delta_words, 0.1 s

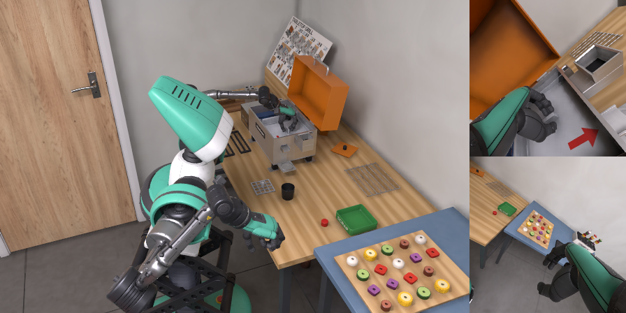R 39 866 808, 0 100 0, 97 0 22, 34, tips 15 22 125, 24 71 125, 7 71 125, -10 40 66, -21 39 59. L 202 1099 1749, 3 100 7, -95 5 -31, 18, tips 16 -30 124, 24 -63 126, 7 -63 125, -10 -40 59, -22 -40 53. Base. Camera 1265, -2 58 81, 100 4 0

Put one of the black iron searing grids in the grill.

R right 0t500500500m500501500r500500500l500500500 L up 2 open 1t499500500i500499500m499499500r500500502l501502504 B500500500
